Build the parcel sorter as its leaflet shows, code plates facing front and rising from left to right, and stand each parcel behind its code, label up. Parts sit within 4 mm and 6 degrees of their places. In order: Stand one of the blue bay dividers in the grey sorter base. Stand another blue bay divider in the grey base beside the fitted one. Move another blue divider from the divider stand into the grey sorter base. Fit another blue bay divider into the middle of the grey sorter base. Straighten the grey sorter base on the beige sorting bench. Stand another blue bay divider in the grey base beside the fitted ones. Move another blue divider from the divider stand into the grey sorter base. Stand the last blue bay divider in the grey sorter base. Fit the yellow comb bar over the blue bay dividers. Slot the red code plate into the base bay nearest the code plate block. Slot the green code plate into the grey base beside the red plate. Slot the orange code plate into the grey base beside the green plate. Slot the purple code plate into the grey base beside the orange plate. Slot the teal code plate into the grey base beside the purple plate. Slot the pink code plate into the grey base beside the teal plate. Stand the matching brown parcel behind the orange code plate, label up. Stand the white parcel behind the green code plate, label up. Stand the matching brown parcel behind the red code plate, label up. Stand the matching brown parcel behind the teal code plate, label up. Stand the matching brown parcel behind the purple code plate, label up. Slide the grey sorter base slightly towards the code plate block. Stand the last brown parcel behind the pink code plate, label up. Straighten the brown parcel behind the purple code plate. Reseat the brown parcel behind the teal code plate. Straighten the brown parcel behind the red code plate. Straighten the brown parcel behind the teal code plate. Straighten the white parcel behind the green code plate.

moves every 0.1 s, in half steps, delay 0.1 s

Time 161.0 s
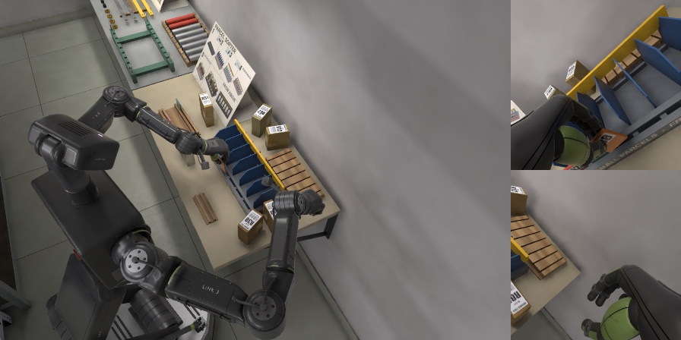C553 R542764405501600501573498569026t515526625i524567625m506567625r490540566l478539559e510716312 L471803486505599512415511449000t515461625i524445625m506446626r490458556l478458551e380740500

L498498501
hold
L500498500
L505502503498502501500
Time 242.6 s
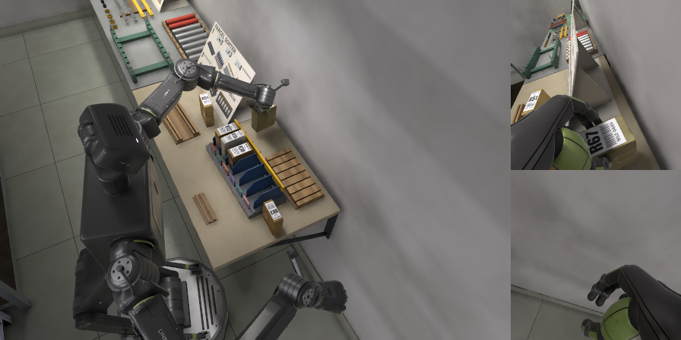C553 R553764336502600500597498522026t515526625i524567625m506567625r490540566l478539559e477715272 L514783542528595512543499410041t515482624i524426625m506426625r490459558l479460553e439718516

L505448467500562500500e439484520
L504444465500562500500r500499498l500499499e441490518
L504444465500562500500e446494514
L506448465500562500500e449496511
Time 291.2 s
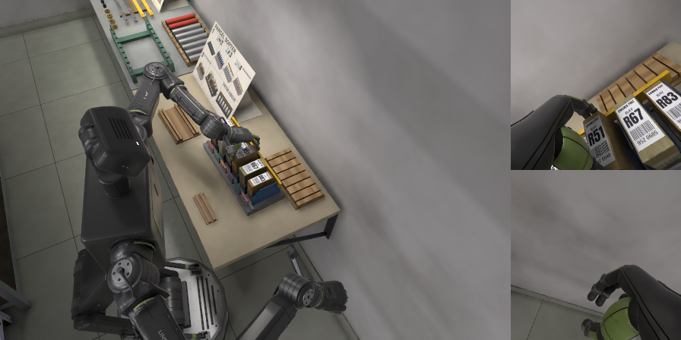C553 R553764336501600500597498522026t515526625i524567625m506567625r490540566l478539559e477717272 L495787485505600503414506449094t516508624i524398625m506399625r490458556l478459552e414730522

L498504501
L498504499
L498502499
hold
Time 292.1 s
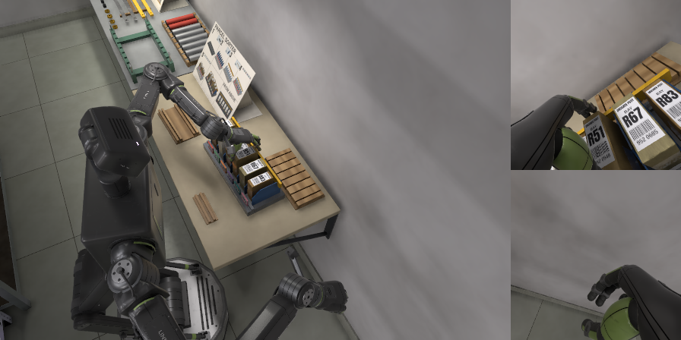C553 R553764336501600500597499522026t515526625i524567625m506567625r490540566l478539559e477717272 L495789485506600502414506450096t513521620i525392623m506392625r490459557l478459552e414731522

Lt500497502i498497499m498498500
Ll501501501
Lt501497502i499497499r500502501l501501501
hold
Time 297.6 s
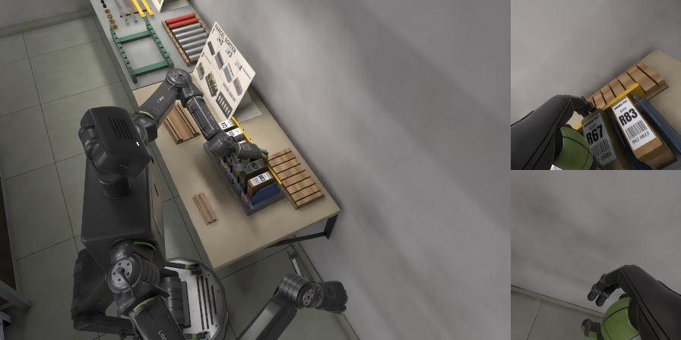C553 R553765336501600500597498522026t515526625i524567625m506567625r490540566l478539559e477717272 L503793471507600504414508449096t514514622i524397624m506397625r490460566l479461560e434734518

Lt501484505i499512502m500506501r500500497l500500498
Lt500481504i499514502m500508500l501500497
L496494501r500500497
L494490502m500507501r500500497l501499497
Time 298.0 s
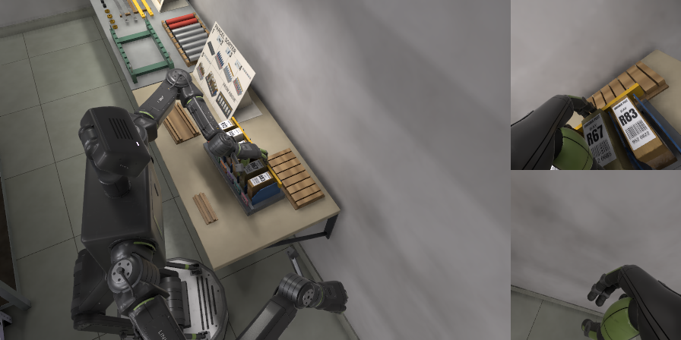C553 R553765336501600500597499522026t515526625i524567625m506567625r490540566l478539559e477717272 L502793471507600504414508450096t515510624i524399624m506399625r490460563l479461557e433734518

L496486501r500500497
L496486501
Li499513502r500500497l500500498
L498494501
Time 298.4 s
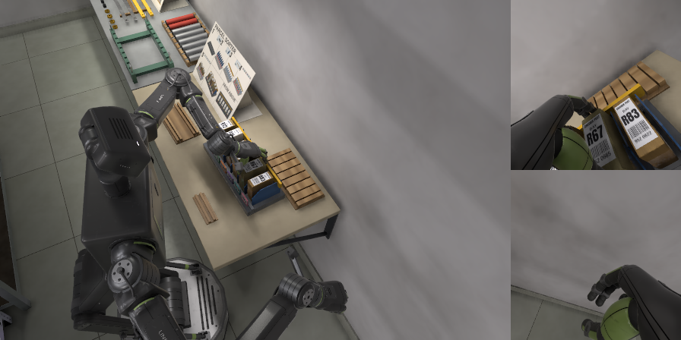C553 R553764336501600500597499522026t515526625i524567625m506567625r490540566l478539559e477717272 L502791472507600504414508449096t514509624i524399624m506399626r490460560l479460555e433733518

hold
Lr499499498l500499498
L498496499500498500500
L499498498502496499500
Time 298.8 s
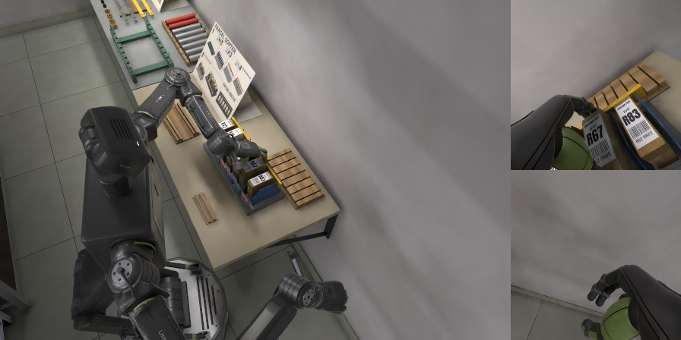C553 R553765336501600500597498522026t515526625i524567625m506567625r490540566l478539559e477717272 L502791472507600504414508449096t514509624i524399624m506399626r490459558l479460552e433733518

L502500499506496498500t501485503r500499499l500499499
L500504500
L498506501
L498504501r500498499
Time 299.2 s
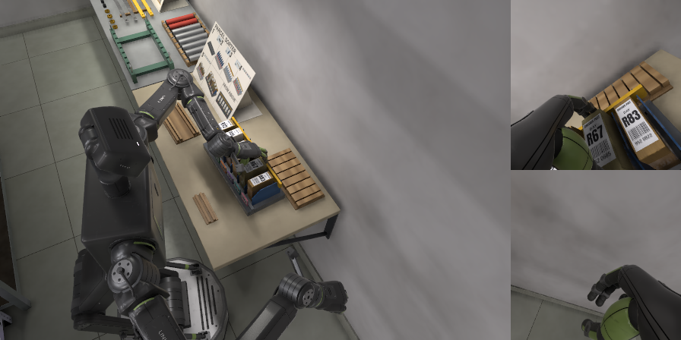C553 R553765336501600500597499522026t515526625i524567625m506567625r490540566l478539559e477717272 L502792471507600507415509448096t515510624i524399624m506399626r490458556l478458551e435734518

L498502501
hold
hold
hold
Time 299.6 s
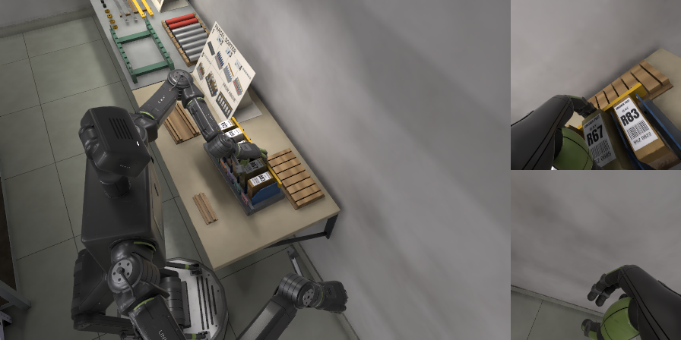C553 R553764336501600500597498522026t515526625i524567625m506567625r490540566l478539559e477717272 L502793472507600507415509448096t515510624i524399624m506399626r490457556l478458551e435734518

Lt498510496i501494498m500493499r499502500l501501501
Lt498512495
Lt497513495i501494498r500502501
L496500499t499505498i499497499m500495499r500501501l501501501
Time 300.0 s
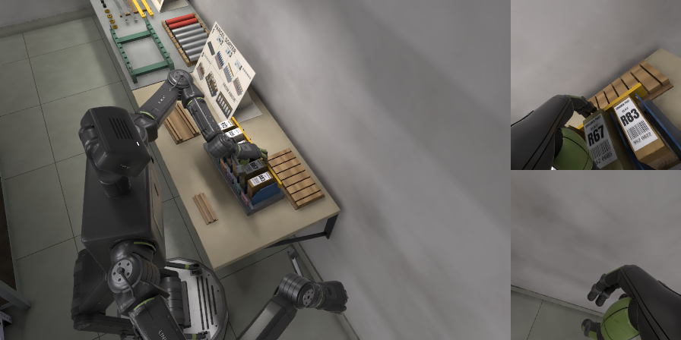C553 R553764336501600500597498522026t515526625i524567625m506567625r490540566l478539559e477717272 L503792472507600507415510448096t513518620i525394623m506393625r489459556l479459552e435734518

Lt500497501i498502501m499497499r500501501
Lt501497501i497502501m498497500r500502501l501501501
Lt501496501i498503501l501501501
L498498501t501498501i499503501l501501501
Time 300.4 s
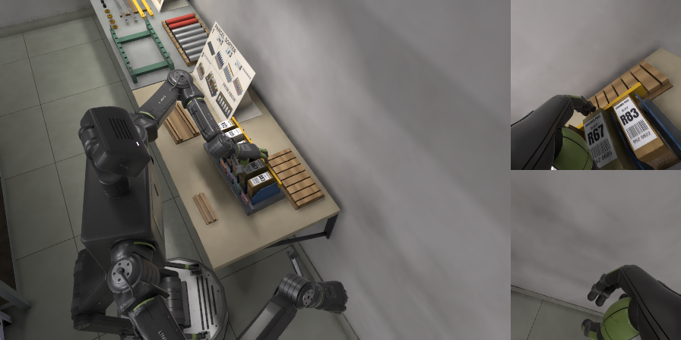C553 R553765336501600500597498522026t515526625i524567625m506567625r490540566l478539559e477717272 L502793471507600507415509448096t513518620i522395623m505389625r490461558l479461553e435734518

Lr500502501l501501501
Lt500501500i499503501l501501501
Lt500500501r500501500
Li499503501
hold
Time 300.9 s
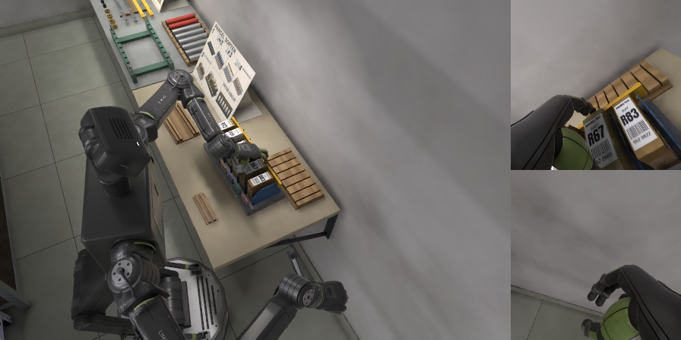C553 R553765336501600500597499522026t515526625i524567625m506567625r490540566l478539559e477717272 L502793472507600507415509448096t513516621i521398624m504388625r490462559l479462554e435734518

Li500503501
Lt500499500
L498484501t500499501
L496462501i501503501
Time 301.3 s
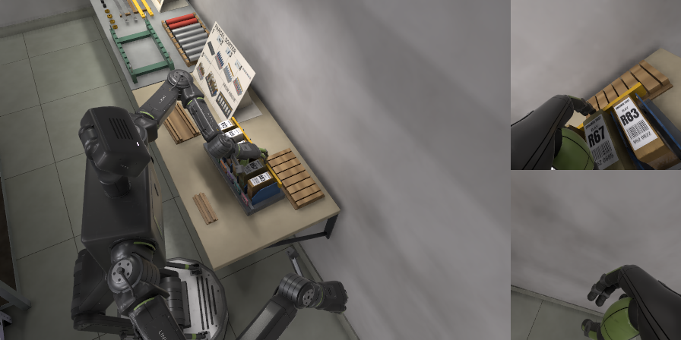C553 R553765336501600500597499522026t515526625i524567625m506567625r490540566l478539559e477717272 L502791472507600507415509448096t513516621i521399625m504388625r490462559l479462554e435734518

L485446521i501502501
L469442549t500501500i500499500
L469456549i500496499
L482480524i500496499
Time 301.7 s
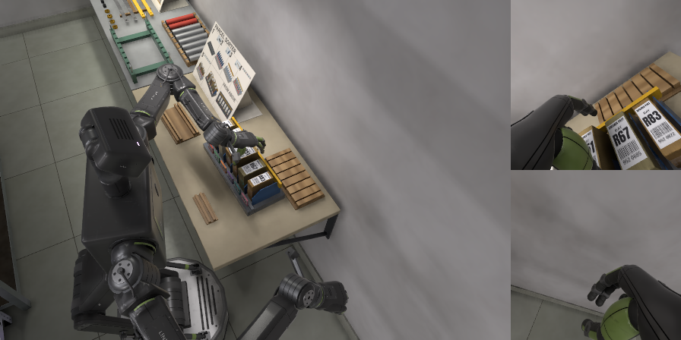C553 R553764336502600500597498522026t515526625i524567625m506567625r490540566l478539559e477717272 L497780480507600506415510448096t513517621i522399625m504388625r490462559l479462554e423729521

Li500497499
Li500498500
hold
Li500498500
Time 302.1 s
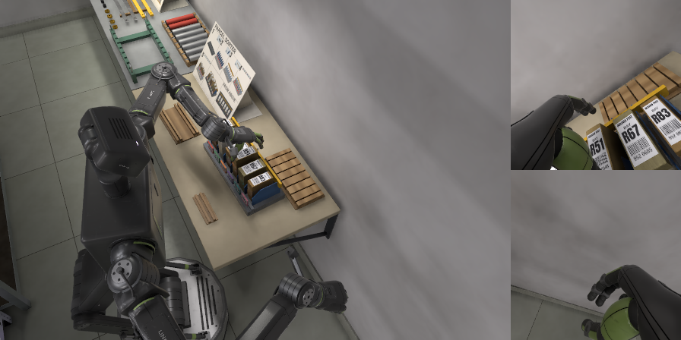C553 R554765336501600500597499522026t515526625i524567625m506567625r490540566l478539559e478717272 L497780479507600507415509448096t513517621i522396624m504388625r490462559l479462554e422729521

Li500496499
L494498502i500495498
Li500495498
hold
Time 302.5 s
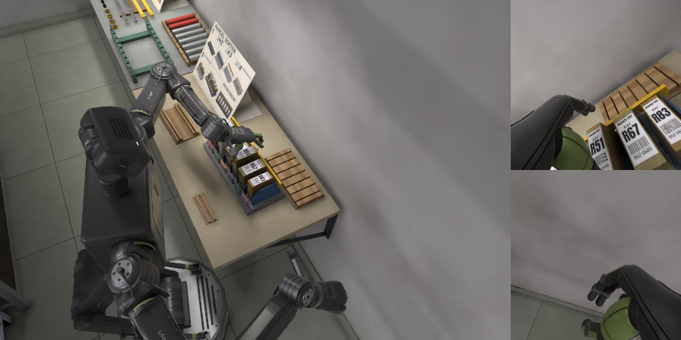C553 R553764336502600500597498522026t515526625i524567625m506567625r490540566l478539559e477717272 L497780480507600507415509448096t513517621i522392623m504388625r490462559l479462554e422729521

Li500497499
Li500498499
L492496509t502495502i502505502m502505501r500498507l500499504
L470486547498502501500
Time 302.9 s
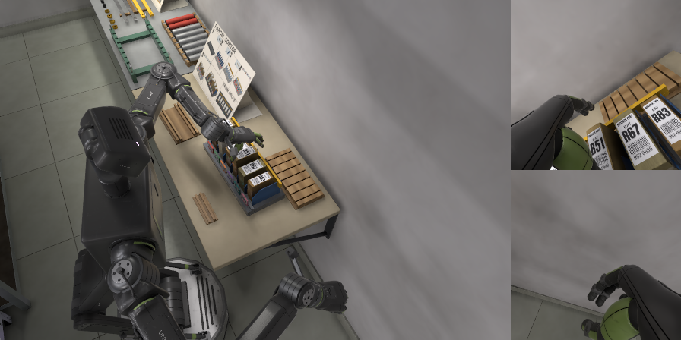C553 R553765336501600500597499522026t515526625i524567625m506567625r490540566l478539559e477717272 L497780480507600507415509448096t514516622i522390622m505389625r490462560l479462555e421729521

L446480585l500500503
L435484603498502501500r500499501l500500502
L434494606497502503500r500499501
L436498605
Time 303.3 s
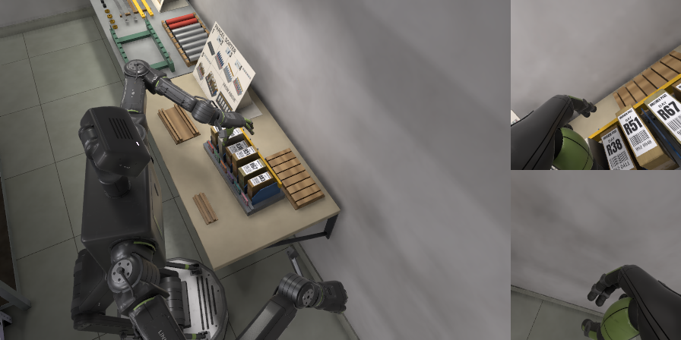C553 R553764336502600500597498522026t515526625i524567625m506567625r490540566l478539559e477717272 L484778501506600504414507449096t515512623i524394624m506393626r490460566l479462559e391727521

L439498602498500501500l500499501e394500467
L442498593e415502467
L450500578e439502472
L469514549501502502500
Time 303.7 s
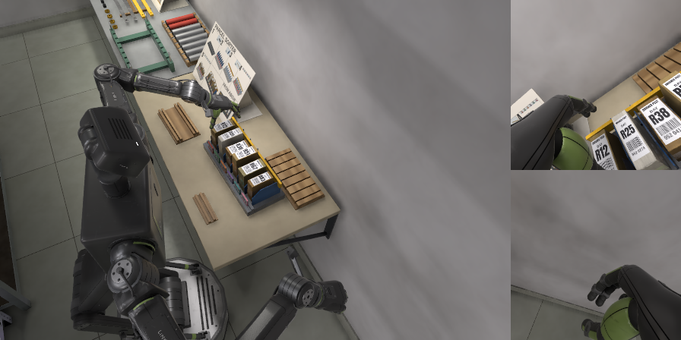C553 R553764336502600500597498522026t515526625i524567625m506567625r490540566l478539559e478717272 L471778523506600503414507449096t515512623i524394624m506393626r490460566l479461560e372727513

L485524521
L495516506
hold
hold
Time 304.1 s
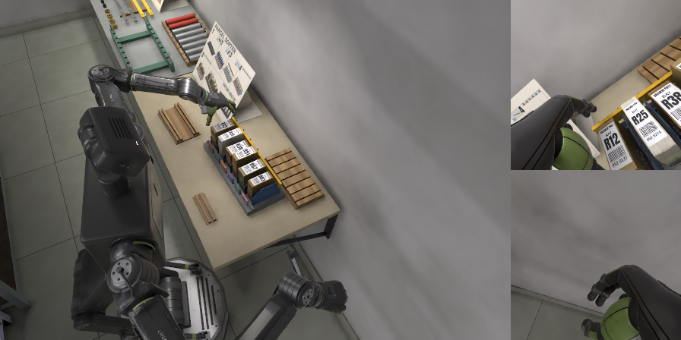C553 R553764336501600500597498522026t515526625i524567625m506567625r490540566l478539559e478717272 L470781524505600503414506450096t515512623i524394624m506393626r490460566l479461560e370726513

hold
L499498498
hold
L503498497
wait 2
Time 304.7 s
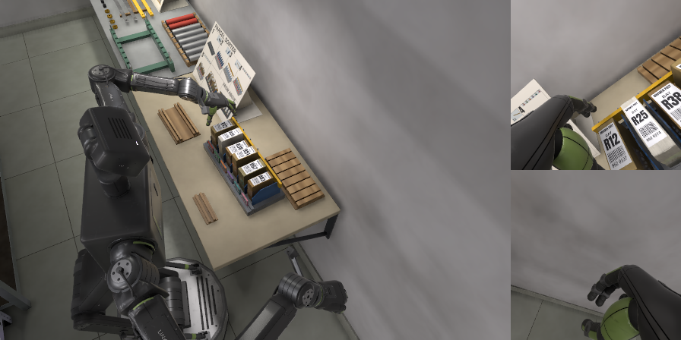C553 R553764336502600500597498522026t515526625i524567625m506567625r490540566l478539559e478717272 L470781524505600503414506450096t515512623i524394624m506393626r490460566l479461560e371726513

hold
Lt499506498i498493497m498494499r499500497l500500497
hold
Lm498495499
Lr500501498l501501498
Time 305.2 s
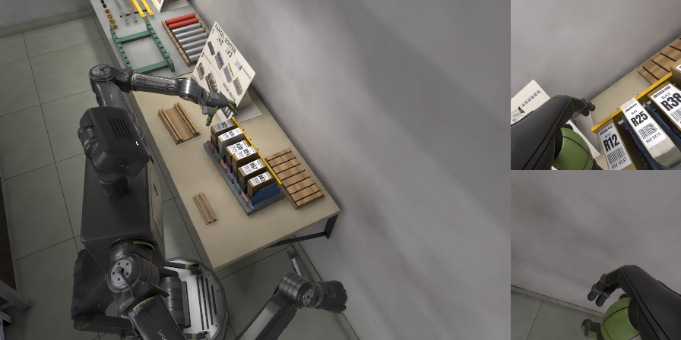C553 R553764336501600500597498522026t515526625i524567625m506567625r490540566l478539559e478717272 L470781524505600503414506450096t515517621i522388622m505388625r490460564l478461557e371726513

Lr500501498
Lr500501498
Lr500501498l500501499
Lr500501498
Lr500501498
